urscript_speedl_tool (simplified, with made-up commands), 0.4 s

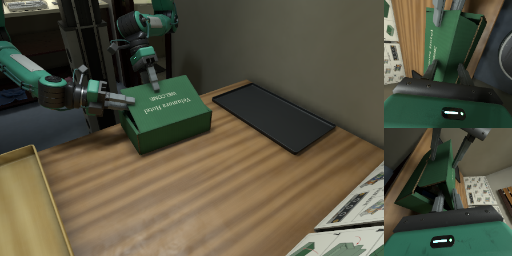R -176 402 641, 94 27 21, 33 -90 -28, 22. L -117 392 725, 32 82 -47, -47 57 68, 52. Base. Camera 1279, 2 61 80, 100 -4 0

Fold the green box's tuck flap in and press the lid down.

right: speedl(in_tool([0.016, -0.003, -0.164, 0.23, -0.08, 0.72]), a=5)
right: rq_move(163)
left: speedl(in_tool([-0.003, 0.019, -0.004, -0.13, 0.00, 0.00]), a=5)
left: rq_move(110)
set_base([0.000, 0.000, 0.000])
